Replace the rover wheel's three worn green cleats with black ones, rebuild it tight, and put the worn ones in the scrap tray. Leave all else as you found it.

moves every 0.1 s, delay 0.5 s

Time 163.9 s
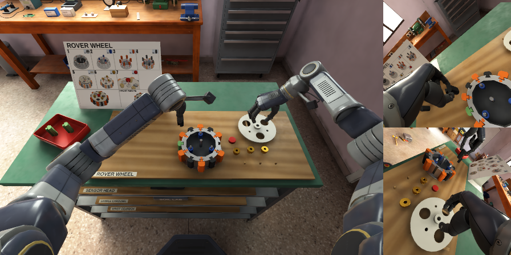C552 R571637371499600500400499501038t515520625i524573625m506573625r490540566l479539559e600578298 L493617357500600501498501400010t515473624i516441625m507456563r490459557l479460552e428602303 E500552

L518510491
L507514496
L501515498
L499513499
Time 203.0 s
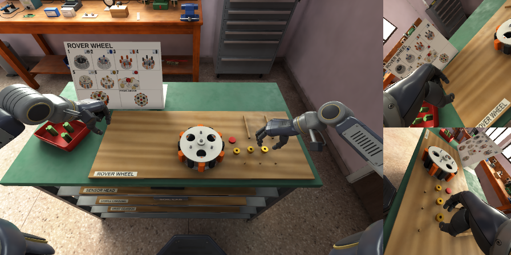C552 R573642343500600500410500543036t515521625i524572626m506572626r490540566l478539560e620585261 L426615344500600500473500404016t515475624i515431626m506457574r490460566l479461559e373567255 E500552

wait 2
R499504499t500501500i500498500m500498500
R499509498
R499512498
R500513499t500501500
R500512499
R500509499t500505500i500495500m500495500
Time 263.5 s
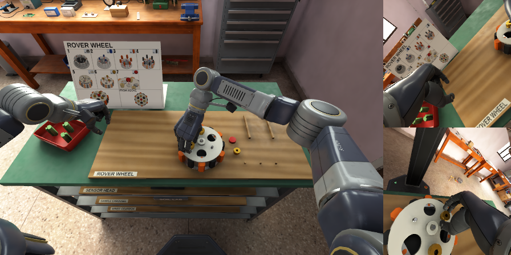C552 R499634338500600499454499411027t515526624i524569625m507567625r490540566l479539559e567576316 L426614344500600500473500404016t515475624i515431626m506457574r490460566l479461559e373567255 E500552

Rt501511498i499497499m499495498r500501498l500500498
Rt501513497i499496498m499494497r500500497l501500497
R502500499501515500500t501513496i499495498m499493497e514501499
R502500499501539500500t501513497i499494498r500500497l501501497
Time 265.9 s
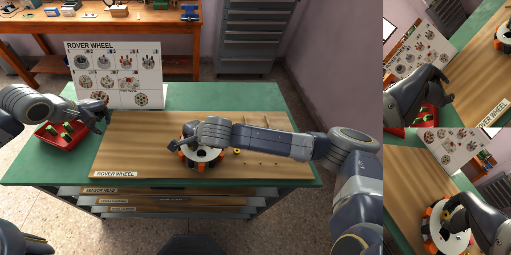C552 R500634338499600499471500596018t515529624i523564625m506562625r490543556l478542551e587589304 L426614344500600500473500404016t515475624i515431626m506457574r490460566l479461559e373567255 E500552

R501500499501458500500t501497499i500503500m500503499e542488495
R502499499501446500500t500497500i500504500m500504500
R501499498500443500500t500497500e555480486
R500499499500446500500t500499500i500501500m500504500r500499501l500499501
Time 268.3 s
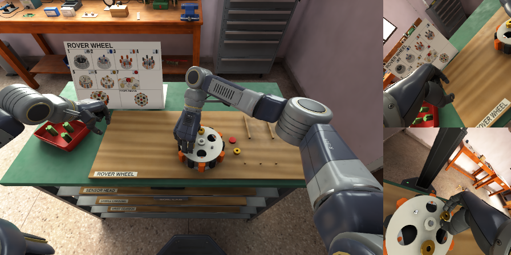C552 R500634338500600500475499403024t515527624i523566625m507566625r490540566l479539560e561575317 L426615344500600500473500404016t515475624i515431626m506457574r490460566l479461559e374567255 E500552

R501499500500558500500t501512497m500494497
R500499500500557500500i499495499m499492497r500500497l501501497e546508475
R500499500501553501500i499494499m499491497r500500497l501501497
R501499500501547501500r500500497
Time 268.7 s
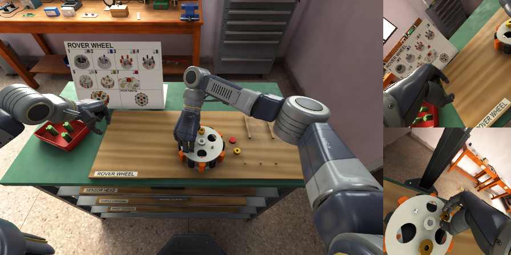C552 R500634338500600500460500408023t515525624i524563625m506563625r490540566l479539560e566577316 L426615344500600500473500404016t515475624i515431626m506457574r490460566l479461559e374567255 E500552

R501499500500543501500r500500497l500500498
R502499500500540500500r500500497l500500498e511499492
R502499500501538500500
R502499500501538500500t500510498r500501498l500501498
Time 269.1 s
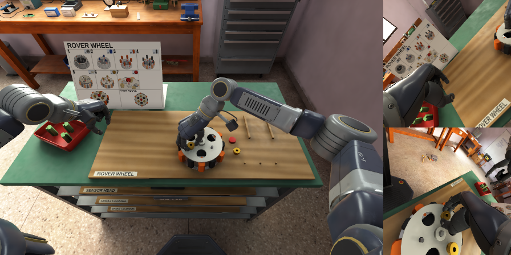C552 R500634338501600499404501472019t516530624i523563625m506565625r490540563l479539557e587582307 L426614344500600500473500404016t515475624i515431626m506457574r490460566l479461559e373567255 E500552

R502499500500541499500
R502499500500545499500
R502499500501549499500t499509497r499501499l500501499
R502499500501554499500e455521514
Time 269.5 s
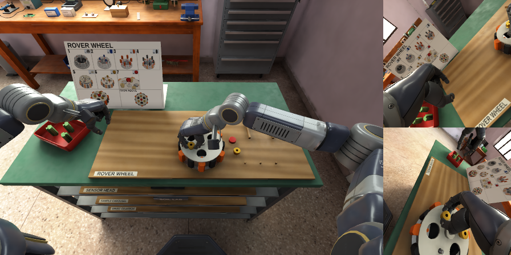C552 R500634338500600499407500537018t516530624i523562625m506564625r491540559l479540554e597582301 L426614344500600500473500404016t515475624i515431626m506457574r490460566l479461559e373567255 E500552

R503499500501558500500
R503499500500559500500r500502499e441513513
R503499499500549499500t499507499i500498499m500496499r500501500
R503499498500524498500t502502500i500501500m500499500r500499500
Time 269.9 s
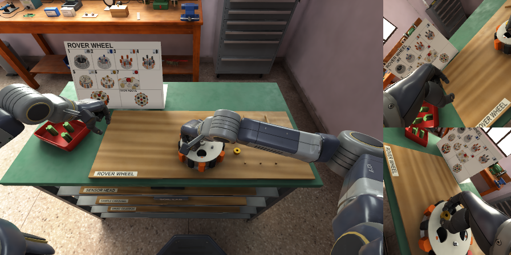C552 R499634338500600499446501584018t516530624i523563625m506564626r491541557l479541552e592589301 L426614344500600500473500404016t515475624i515431626m506457574r490460566l479461559e374567255 E500552

R503499497500496499500t503500500i500503500m500502500
R503499498500469500500t503498500i499503500m500503500r500499500e531493497
R502500499500451500500t502497500i499503500m500504500
R501500499500444500500e556484488
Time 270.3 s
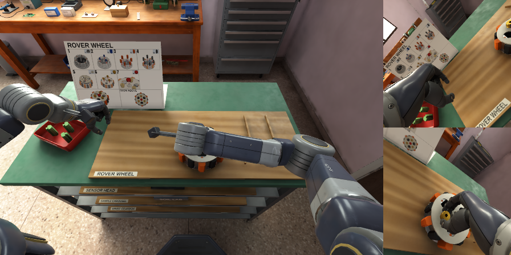C552 R499634338499600500528501596019t514529624i523561625m506563625r490542556l478542551e570597306 L426615344500600500473500404016t515475624i515431626m506457574r490460566l479461559e374567255 E500552

R500499498500450501500t499501500i501496500m500494499r500499510l501497509
R500499498500470501500t499501500m500494499
R500499498500487501500t499500500i501500500m500494500
R499499498500495501500t500504499i499498499m500501499r500501501l500501501
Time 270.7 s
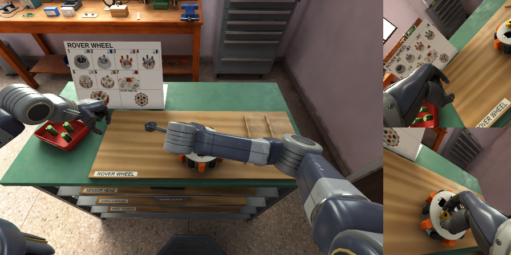C552 R500634338500600500528500596023t516527624i524565625m506565626r490541557l478542551e570597306 L427615344500600500473500404016t515475624i515431626m506457574r490460566l479461559e374567255 E500552

R500499498t500509498i499496498m500499498r500501498l500501498
Rt501513497i499494498m500497498r500500497
Rt501507499i499496499m500498499r500500497l501500497
Ri499495499m500497499r500500497
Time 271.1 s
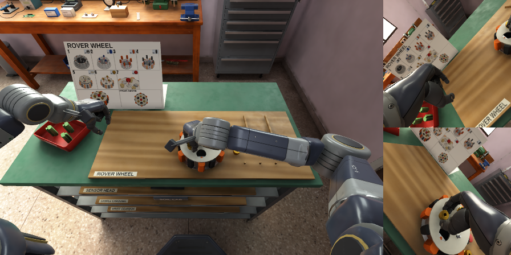C552 R500634338500600500464500593023t515526624i524565626m506563625r490540564l479539558e587592302 L426615344500600500473500404016t515475624i515431626m506457574r490460566l479461559e373567255 E500552

Rr500500497l501500498
Rr500500497l500500498
Rt500507498r500500497l500500498
R501499498500510500500t501513496i499492498m500494498l500500498e493501504
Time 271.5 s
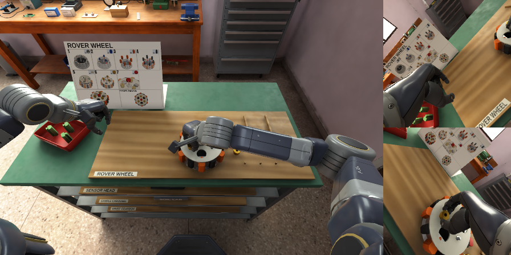C552 R500634338500600500460500591020t515529624i524565625m506563624r490541564l479539558e589592301 L426615344500600500473500404016t515475624i515431626m506457574r490460566l479461559e373567255 E500552

R501500499500522500500t501516495i499491497m500493497r500501498l500501498
R500500499500528499500t502516495i498489497m500492497r500501498l500501498
R500499499500529499500t504515495i498491497
R501499499501520500500t506517495i498490497m500492497r499501498l500501499e480503507
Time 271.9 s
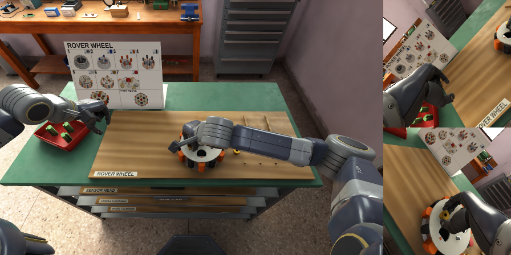C552 R500634338499600500460500591020t515529624i524565625m506563624r490540561l479539555e589592301 L426615344500600500473500404016t515475624i515431626m506457574r490460566l479461559e373567255 E500552

R501499499501508500500t508520494i498490497m499490496l500501499
Rt509523492i498489496m499489495r499501499
Rt510523492r500502499
R501499499500501500500i498488496
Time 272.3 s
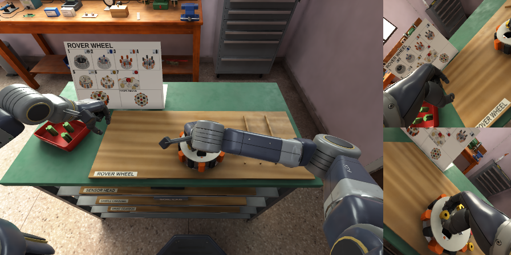C552 R500634338500600500486500599017t512531623i524564625m506562624r490541558l479540553e582594303 L426615344500600500473500404016t515475624i515431626m506457574r490460566l479461559e373567255 E500552

R501499499500510500500t510522492
R500499499500521500500
R500499499500526500500
R500499499500527500500t512523492
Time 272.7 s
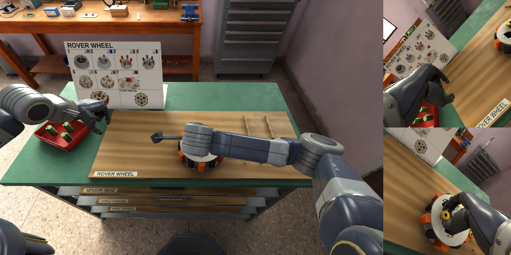C552 R500634338500600500503500600016t511531623i524563625m506562624r490542556l478541551e577595305 L426615344500600500473500404016t515475624i515431626m506457574r490460566l479461559e373567255 E500552

R501499499500518500500e481501503
R501499499500507500500
Rt515523491
hold
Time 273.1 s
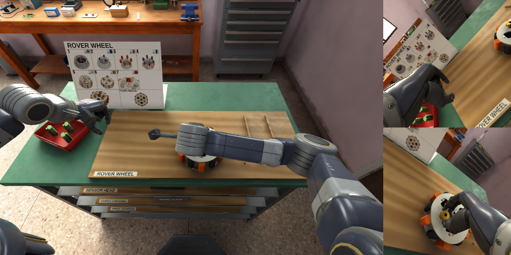C552 R500634338500600500519500598016t511531623i524563625m506562624r490543556l478541551e572597306 L426614344500600500473500404016t515475624i515431626m506457574r490460566l479461559e373567255 E500552

hold
Rt516523491
hold
R500499500
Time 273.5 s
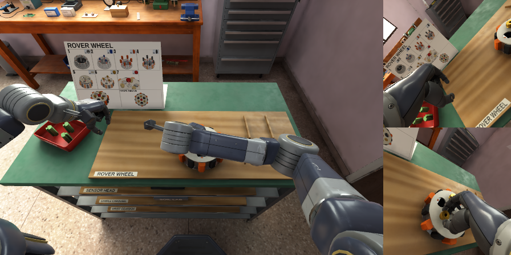C552 R500634338500600500543500590016t509531623i524562625m506562624r490543556l478541551e565598307 L426615344500600500473500404016t515475624i515431626m506457574r490460566l479461559e374567255 E500552

Rt517523491i497488496
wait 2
R500499500500494500500t511515496i498493498m500493498
R500499500500487500500t502503500i500499500m500499500
R500499500500490500500t500499500i500501500m500501500
Rt500498500i500502500m500503500
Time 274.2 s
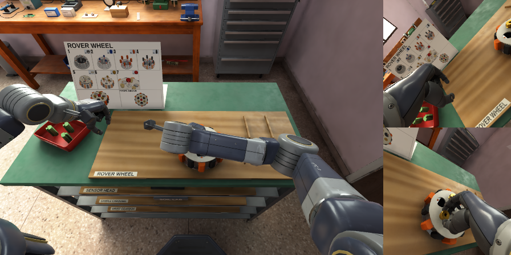C552 R500634338500600500543500590016t510531623i524562625m506562624r490543556l478541551e564598307 L426615344500600500473500404016t515475624i515431626m506457574r490460566l479461559e373567255 E500552

Rt500497500i500504500m500504500
Rt501495500i500505500m500506500r500499501l500499501
Rt504495500r500499502l501498503
Ri500503500r500498506l500498505
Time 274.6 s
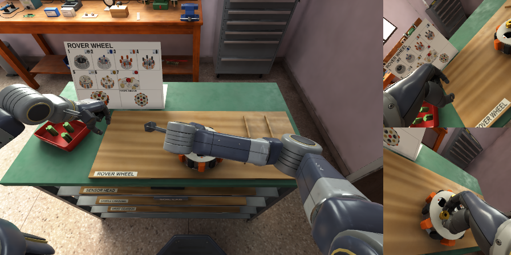C552 R500634338500600500534500594017t511530624i524563625m506562625r490543556l478541551e567598307 L426615344500600500473500404016t515475624i515431626m506457574r490460566l479461559e373567255 E500552

R501495499t503499500r500499504l500499503
R501488499t502499501i500502500m501502501r500499507l500500502
R509485500500493500500t501498501i500502500m501503501r500499505l501500502
R521485501500482501500i500502500r500499503e537490495
